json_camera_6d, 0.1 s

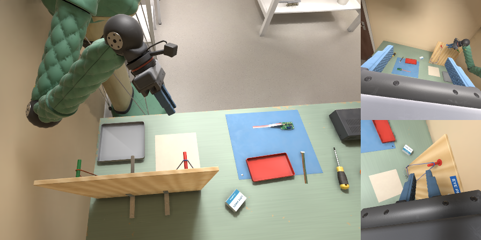R -26 -34 575, 49 77 42, -5 50 -86, 22. L 377 -901 639, 6 96 -28, -100 4 -7, 110. Camera 996, 1 -48 -88
{"right": {"position": [-0.026, -0.034, 0.575], "rotation": [0.870, -0.406, -0.281, -0.046, 0.500, -0.865], "gripper": 0.022}, "left": {"position": [0.377, -0.901, 0.639], "rotation": [0.055, -0.288, -0.956, -0.997, 0.038, -0.069], "gripper": 0.110}}

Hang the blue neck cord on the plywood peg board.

{"right": {"position": [-0.032, -0.048, 0.575], "rotation": [0.871, -0.404, -0.280, -0.043, 0.503, -0.863], "gripper": 0.022}, "left": {"position": [0.377, -0.901, 0.639], "rotation": [0.055, -0.289, -0.956, -0.997, 0.039, -0.069], "gripper": 0.110}}
